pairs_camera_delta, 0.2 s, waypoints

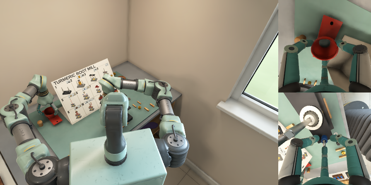R -173 126 1097, -6 75 66, -17 65 -75, 34, tips 0 -25 146, 22 13 147, -22 13 146. L -572 118 1179, -6 74 66, -8 -67 74, 69, tips 0 43 146, 36 -21 146, -37 -22 147. Base. Camera 986, 6 -74 -67

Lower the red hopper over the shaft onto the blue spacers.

R: position x=+21 y=-3 z=-30 rotation rx=+0.1 ry=+0.0 rz=+0.0 grip=-1 thumb thumb_x=+0 thumb_y=+0 thumb_z=+0 index index_x=+0 index_y=+0 index_z=+0 middle middle_x=+1 middle_y=+0 middle_z=+0 | L: position x=+3 y=-41 z=-38 grip=-15 thumb thumb_x=+0 thumb_y=-17 thumb_z=-4 index index_x=-21 index_y=+12 index_z=-6 middle middle_x=+21 middle_y=+13 middle_z=-6 | base forward=+0 left=+0 turn_left=+0.0
